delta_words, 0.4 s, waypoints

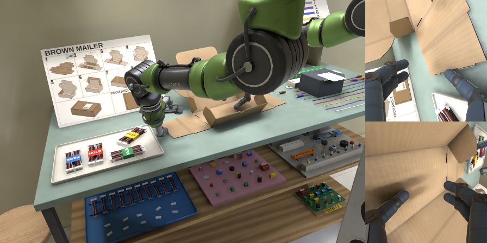R 145 400 892, -64 73 -26, -67 -69 -28, 59, tips 0 -38 145, 12 38 146, -12 38 146. L -88 396 784, 18 59 79, -14 81 -57, 62, tips 0 41 145, 12 -38 146, -12 -38 146. Base. Camera 443, -4 47 88, 100 8 0

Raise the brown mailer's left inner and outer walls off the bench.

R right 2 down 11 near 2 tipleft 1 open 31t500470497i500500500m500501500 L right 18 up 34 away 8 tipright 1 close 2t500497500i500500500m500500500 B500500500
